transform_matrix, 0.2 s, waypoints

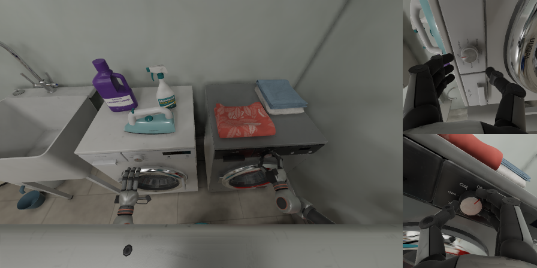R 480 -361 778, 100 7 1, 6 -85 53, 43, tips 0 -29 145, 23 20 145, 0 32 147, -23 25 146. L 379 333 776, 100 7 0, -1 23 -97, 62, tips 0 40 145, 23 -39 146, 0 -40 147, -23 -38 146. Base. Head 0 52. Camera 125 0 1429, 61 0 -79, 0 -100 0
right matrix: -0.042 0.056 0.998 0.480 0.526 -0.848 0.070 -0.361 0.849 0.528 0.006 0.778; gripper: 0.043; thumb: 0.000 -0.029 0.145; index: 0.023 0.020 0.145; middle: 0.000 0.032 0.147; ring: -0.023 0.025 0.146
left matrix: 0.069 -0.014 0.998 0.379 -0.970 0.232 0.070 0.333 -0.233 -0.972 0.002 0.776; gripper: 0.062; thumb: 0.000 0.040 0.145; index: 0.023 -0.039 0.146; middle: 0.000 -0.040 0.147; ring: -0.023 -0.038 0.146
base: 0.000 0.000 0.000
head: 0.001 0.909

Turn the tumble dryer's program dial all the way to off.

right matrix: -0.055 0.045 0.997 0.480 0.751 -0.656 0.071 -0.362 0.658 0.753 0.003 0.777; gripper: 0.029; thumb: 0.000 -0.011 0.140; index: 0.023 0.017 0.144; middle: 0.000 0.015 0.144; ring: -0.023 0.018 0.144
left matrix: 0.069 -0.015 0.998 0.379 -0.970 0.233 0.071 0.333 -0.233 -0.972 0.002 0.776; thumb: 0.000 0.041 0.145; index: 0.023 -0.038 0.146; middle: 0.000 -0.039 0.147
